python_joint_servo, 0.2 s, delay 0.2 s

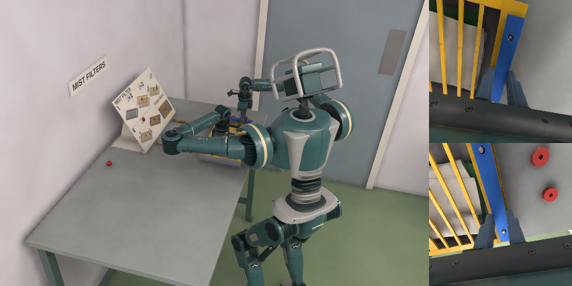R joints 91 17 -94 73 -88 88 11, 539 -64 63, 1 -1 -100, 71 -71 1, 21. L joints 84 56 -85 132 -92 93 -59, 332 189 67, -1 1 -100, -71 71 1, 21. Torso joints 363. Base. Camera -978 972 1171, 71 -41 -57, -48 -88 2
right.servo_j([1.596, 0.292, -1.633, 1.269, -1.542, 1.528, 0.188])
right.gripper.move(0.021)
left.servo_j([1.472, 0.971, -1.475, 2.297, -1.597, 1.626, -1.033])
left.gripper.move(0.021)
torso.move(0.363)
base.move(0.000, 0.000, 0.000)

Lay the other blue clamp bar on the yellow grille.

right.servo_j([1.586, 0.293, -1.638, 1.270, -1.549, 1.517, 0.190])
right.gripper.move(0.012)
left.gripper.move(0.012)
